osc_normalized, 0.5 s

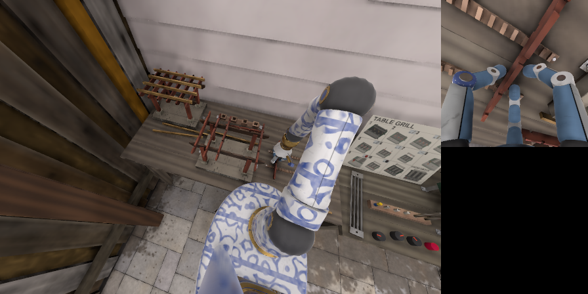R 452 -32 29, 0 0 -100, 1 100 0, 30, tips 0 -23 147, 20 11 146, -20 12 147. Base. Camera 3 170 824, 47 14 -87, 29 -96 0

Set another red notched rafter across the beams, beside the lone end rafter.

[0.000, 0.000, 0.000, 0.000, 0.000, 0.000, 0.84, 0.000, 0.053, 0.000, -0.042, -0.028, 0.001, 0.048, -0.029, 0.001, 0.000, 0.000, 0.000]
